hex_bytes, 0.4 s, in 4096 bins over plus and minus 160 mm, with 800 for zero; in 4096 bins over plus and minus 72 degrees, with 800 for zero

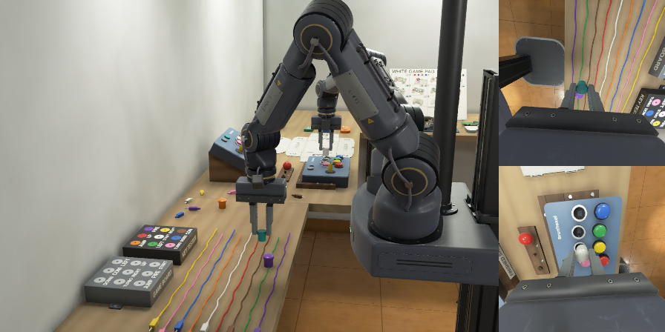R 283 531 2085, 0 100 0, 98 0 -20, 26. L 21 507 1223, 0 100 0, -98 0 19, 22. Base. Camera 640, 0 28 96, 100 2 0

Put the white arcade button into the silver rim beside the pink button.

7A47C38AD800800800FFF800800800800800800FFF800800800
